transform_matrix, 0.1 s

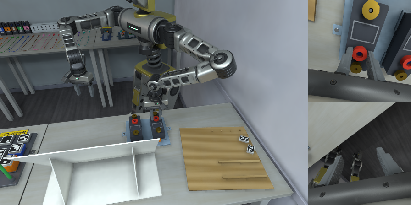R 440 -20 161, 0 0 -100, 55 -84 0, 68. L 237 295 76, 0 0 -100, 82 -57 0, 28. Base. Camera 726 843 772, -51 -58 -63, -74 67 -2
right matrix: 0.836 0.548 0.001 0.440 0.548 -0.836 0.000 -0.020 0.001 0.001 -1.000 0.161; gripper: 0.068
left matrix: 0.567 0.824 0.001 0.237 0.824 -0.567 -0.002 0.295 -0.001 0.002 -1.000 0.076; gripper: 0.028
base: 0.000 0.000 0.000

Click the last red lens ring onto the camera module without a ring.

right matrix: 0.836 0.548 0.002 0.440 0.548 -0.836 0.000 -0.020 0.001 0.001 -1.000 0.161
left matrix: 0.566 0.825 0.000 0.237 0.825 -0.566 -0.003 0.295 -0.002 0.002 -1.000 0.075; gripper: 0.043
